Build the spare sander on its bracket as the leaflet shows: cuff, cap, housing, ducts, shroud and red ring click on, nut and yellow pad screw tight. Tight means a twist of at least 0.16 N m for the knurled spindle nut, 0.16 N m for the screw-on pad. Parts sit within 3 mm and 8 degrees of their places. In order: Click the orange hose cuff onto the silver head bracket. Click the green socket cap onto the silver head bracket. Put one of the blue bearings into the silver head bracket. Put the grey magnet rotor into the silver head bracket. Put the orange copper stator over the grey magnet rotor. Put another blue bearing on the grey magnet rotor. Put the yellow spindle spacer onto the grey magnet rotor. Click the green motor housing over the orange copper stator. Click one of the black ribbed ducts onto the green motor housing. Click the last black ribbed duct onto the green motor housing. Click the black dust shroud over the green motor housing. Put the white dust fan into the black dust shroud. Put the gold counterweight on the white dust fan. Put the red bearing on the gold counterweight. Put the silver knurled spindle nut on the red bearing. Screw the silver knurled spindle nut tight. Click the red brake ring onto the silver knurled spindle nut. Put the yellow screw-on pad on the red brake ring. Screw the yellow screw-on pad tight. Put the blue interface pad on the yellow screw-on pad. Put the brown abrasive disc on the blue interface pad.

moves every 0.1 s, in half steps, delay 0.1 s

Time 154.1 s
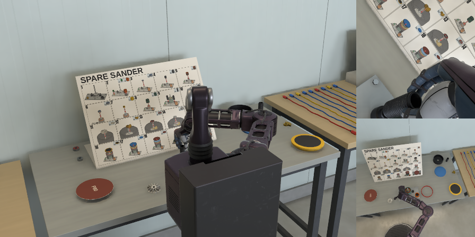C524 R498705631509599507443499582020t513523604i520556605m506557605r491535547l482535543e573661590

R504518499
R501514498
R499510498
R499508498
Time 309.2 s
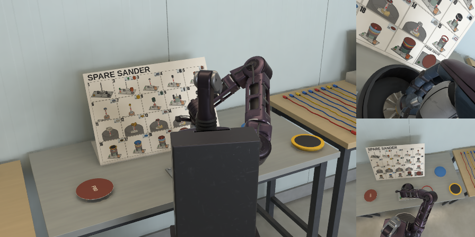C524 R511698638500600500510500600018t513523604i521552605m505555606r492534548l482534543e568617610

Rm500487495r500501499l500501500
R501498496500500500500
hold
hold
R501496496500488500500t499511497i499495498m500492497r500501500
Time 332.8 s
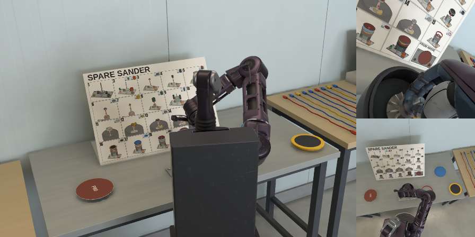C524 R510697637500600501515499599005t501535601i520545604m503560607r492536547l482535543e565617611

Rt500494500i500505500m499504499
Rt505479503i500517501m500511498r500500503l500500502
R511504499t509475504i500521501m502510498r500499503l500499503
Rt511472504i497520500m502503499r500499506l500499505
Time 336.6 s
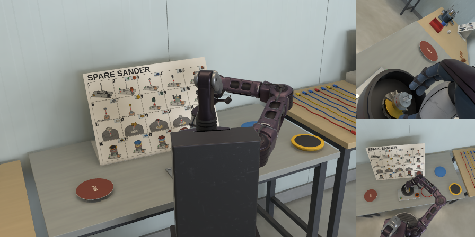C524 R520687639500600500410500456038t512514605i520565606m505565605r492534556l482533550e592646617

R609492518500538500500e582504442
R603504518499536498500
R597516518501534498500
R591536517501532498500
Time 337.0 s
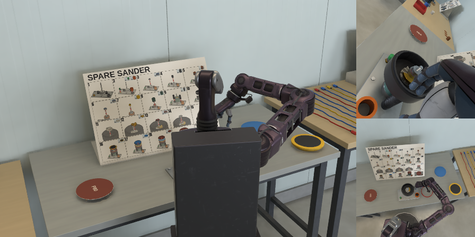C524 R542686643499600500402499480038t512514605i520565606m505565605r492534556l482533550e609647605

R587552516501530498500
R581566514500528500500e540530459
R575574514500526500500
R573580514501526498500
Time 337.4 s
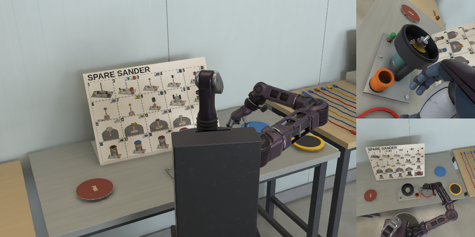C524 R559698647499600500400499501038t512514605i520565606m505565605r492534556l482533550e619653596

R573582514501526498500
R573580514500526500500
R570576511500524500500
R554558509501518498500
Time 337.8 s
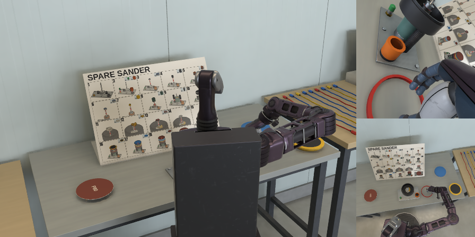C524 R574714650499600500402499519038t512514605i520565606m505565605r492534556l482533550e624660590

R536540506501512498500
R516518502
hold
hold
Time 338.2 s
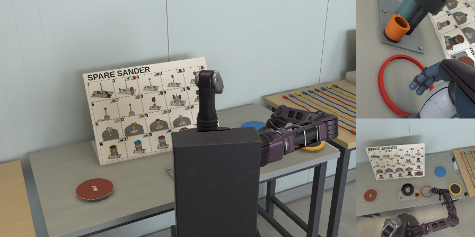C524 R581721651500600500403500526038t512514605i520565606m505565605r492534556l482533550e626664587

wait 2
Rt500505500i500495500m500495500
hold
Ri500494500
Rt500501500i500499500m501500500
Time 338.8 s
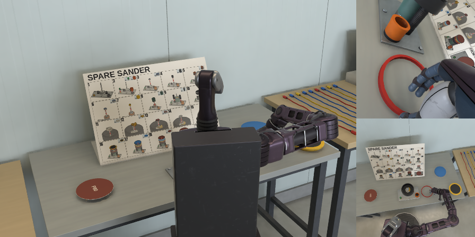C524 R581721651500600500403500526030t512518605i520560606m505561605r492534556l482533550e626663587

Rt501505499i500497499m500498499r499500499l500500499
Rt500502500i500499500m500497500r499500500l500501500
R498500499t500504499i500497499m500498500l500500499
Rt500508498i500495499m500496499r500501498l500500498
R498502499t500502500i500499500m500499500r501500500l501500500
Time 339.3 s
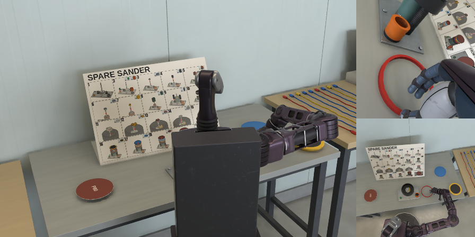C524 R581721651500600500403500526023t513522604i520557605m505558605r491534555l482533550e626663587

R498514499t500505499i500498500m500498500r500500499l501500500
R498532499t500495501i500503501m500501501r500500501l500500501
R498546501t500496501l500500501e495510509
R498550499r500500501e496508507
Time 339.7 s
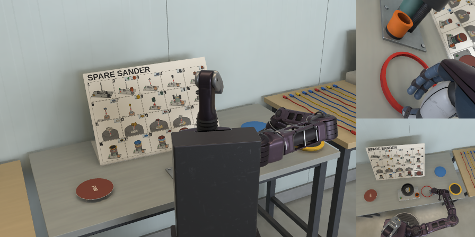C524 R581725651500600500403500526019t513524604i520556605m505557605r492534555l482533549e625664588

R498538499
R496524499
R498510499
hold
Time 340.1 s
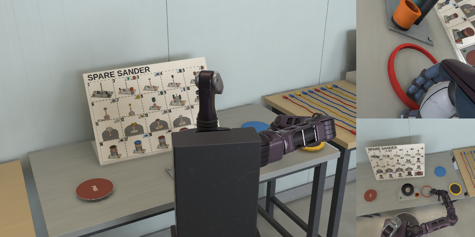C524 R580732651500600500403500526023t513521604i520557605m505557605r492534556l482533550e624666589

hold
R498500499t500506500i500495500m500495500
R498498499
Ri500494500m500495500
R501498498t500505500i500494500m500495500
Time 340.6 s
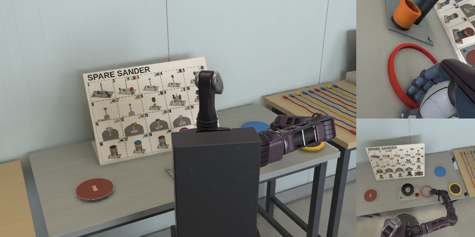C524 R580732651500600500403500526017t513524605i520554606m505554605r492534556l482533550e624666590

Rt500505500i500495500m500495500
Ri500494500m500495500
R498498499t500505500i500494500m500495500
Rt500505500i500494500m500495500
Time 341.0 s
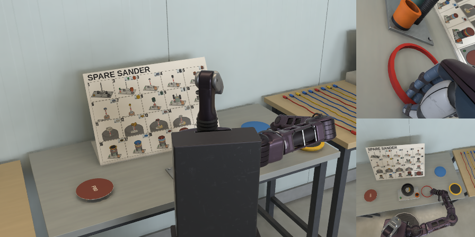C524 R581732651500600500403500526005t513530605i520548606m505548605r492534556l482533550e624666589

Rt500500499i500498500
Rt500506498i499496498m500498498
R498496499t501511496i498494497m499496497r500500498l500500498
R498484499t502517494i499495497m499496497
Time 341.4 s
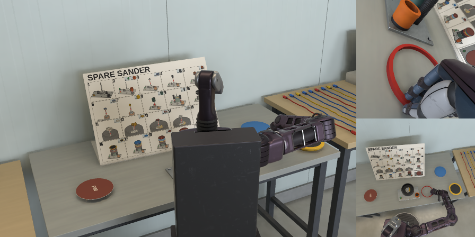C524 R581732651500600500403500526002t513529605i520544606m506545606r492534556l482533550e624666589

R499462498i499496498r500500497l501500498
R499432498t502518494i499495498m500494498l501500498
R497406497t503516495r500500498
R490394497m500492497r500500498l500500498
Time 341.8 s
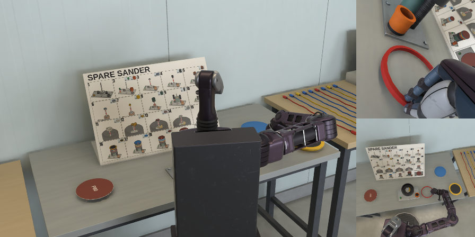C524 R581725651500600500403500526001t512531605i520543606m505546605r492534553l483533548e625664588

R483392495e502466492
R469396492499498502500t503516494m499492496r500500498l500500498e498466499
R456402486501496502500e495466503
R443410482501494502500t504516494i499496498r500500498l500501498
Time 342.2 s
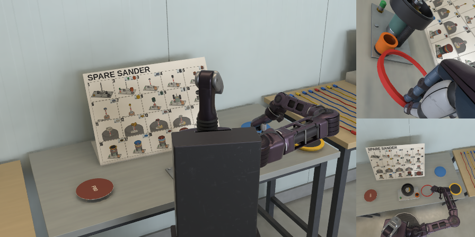C524 R578704650500600500403500525000t511531605i520542605m506546606r492533551l482533546e626658586

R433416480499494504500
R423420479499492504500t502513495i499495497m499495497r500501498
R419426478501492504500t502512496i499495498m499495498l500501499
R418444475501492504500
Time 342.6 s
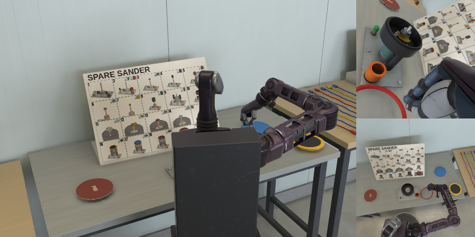C524 R565687647498600501402498521000t512536603i519540605m506543604r492534549l482534544e623652589

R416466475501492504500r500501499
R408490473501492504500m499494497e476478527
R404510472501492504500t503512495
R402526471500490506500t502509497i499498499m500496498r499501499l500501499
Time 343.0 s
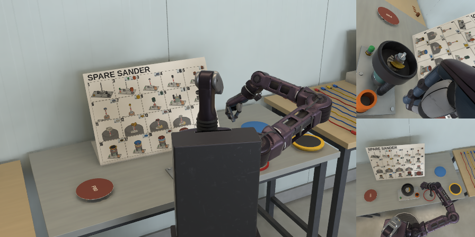C524 R551679643496600501401495516000t511536604i520539604m505543605r492535548l482535543e619647594

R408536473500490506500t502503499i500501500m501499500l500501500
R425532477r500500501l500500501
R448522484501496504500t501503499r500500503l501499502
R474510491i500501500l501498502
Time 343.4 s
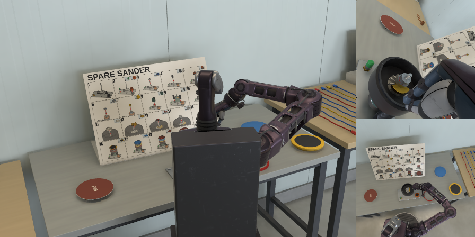C524 R531685637493600501401492510000t512535604i520539604m505543605r491536547l482536543e613646601

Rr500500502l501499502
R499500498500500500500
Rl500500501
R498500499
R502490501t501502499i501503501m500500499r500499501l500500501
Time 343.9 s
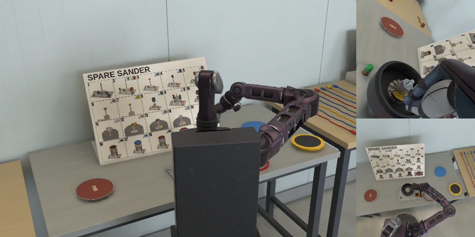C524 R528686636491600501401491509000t511535604i520539605m506543605r492535550l482534545e611647602

R508470500t500496500i502509502m500506500r500500502l500500501e505486491
R531478502501502498500t500488500i502516501m500512500r500500503l500500501e516490480
R559514504501506496500t500486500i501516500m500514500r500501503l500500501
R585548507499508496500i500509499m500510500r500500502l500500501
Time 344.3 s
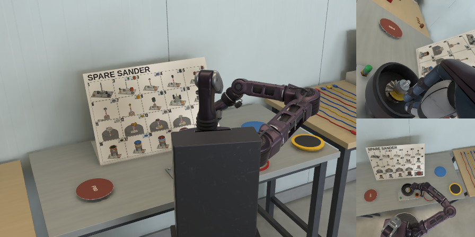C524 R529683636491600501401491509000t512533604i520543606m506546605r492535551l482534546e613645601

R595560508499508496500t501495500i499506499l500500501
R595562508499508496500i499503500r500499501l500500501
R593562507499508496500l500500501
R591560508499506496500l500500501
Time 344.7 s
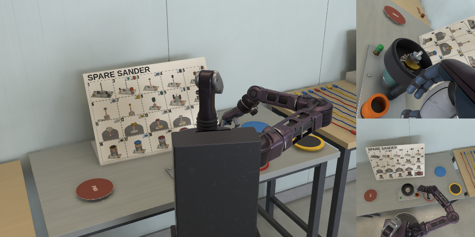C524 R549694638494600501401494515023t512521604i520556605m506558605r492535554l482534548e622653591

R591562508499506496500r500499501l500500501
R593562507499508496500
R593562507500508494500l501499502e519520460
R591560508500508494500l501499501e515516469
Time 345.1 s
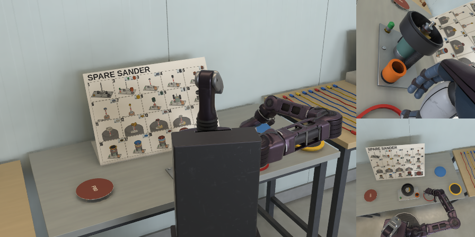C524 R567706640496600501402496520024t512521604i520558605m506558605r492534555l482534549e628660582

R591558508500508494500e508512477
R577552507499506496500
R557536505499504498500
R532522503
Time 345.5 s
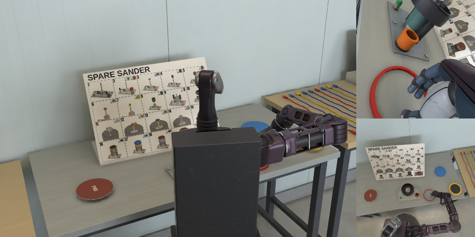C524 R586718641499600500403499525024t512521604i520558605m506558605r492533555l482533550e630663577

R512508501501502498500
hold
hold
hold
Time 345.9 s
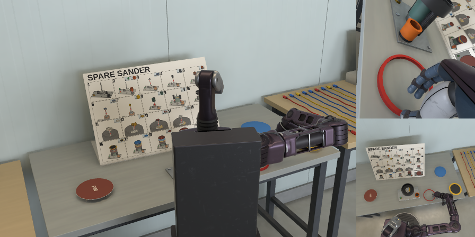C524 R590721642500600500403500526024t512521604i520558605m506558605r492533555l482533550e630664577

hold
hold
R498498501
hold
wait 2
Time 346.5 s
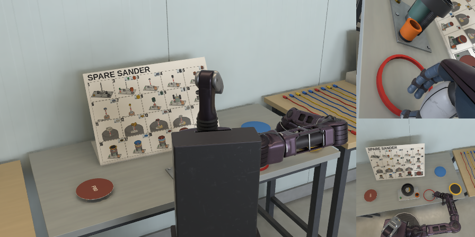C524 R590721642500600500403500526024t512521604i520558605m506558605r492533555l482533550e630664577

R499508498
R499520498
R499536498
R499544498
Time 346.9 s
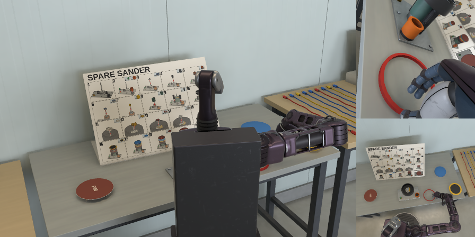C524 R590723642500600500403500526024t512521604i520558605m506558605r492533555l482533550e630664577

R499542498
R498534499
R498522499
R498514499
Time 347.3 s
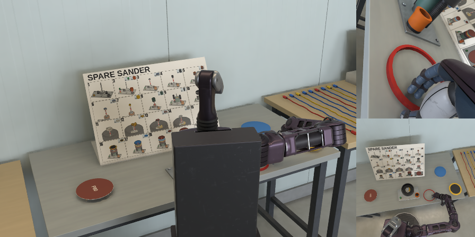C524 R590732642500600500403500526024t512521604i520558605m506558605r492533555l482533550e630666578

hold
hold
R500500500t500504500i500495500m500496500
R500498500
Rt500504500i500494500m500495500
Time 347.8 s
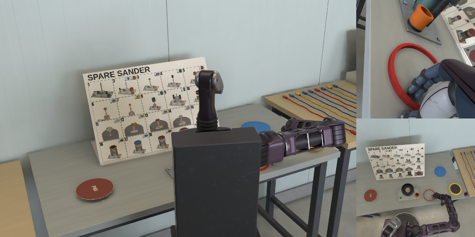C524 R590732642500600500403500526023t512521604i520557606m506557605r492533555l482533550e629666579

R499498498t500504500i500494500m500495500
Ri500494500m500495500
Rt500503500i500494500m500495500
Rt500504500i500494499m500495500
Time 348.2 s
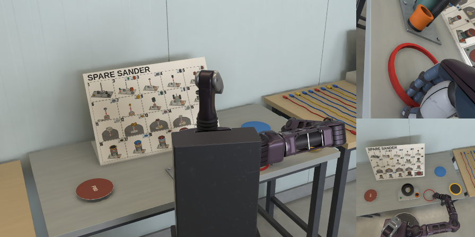C524 R590732642500600500403500526011t513527604i520550606m506551605r492533555l482533550e630666579

Rt500504500i500494499m500495500
Rt500504500m500495500
R498496499t500501500i499499500m500499500
R498492499t501507498i498497499m499498499r500500499
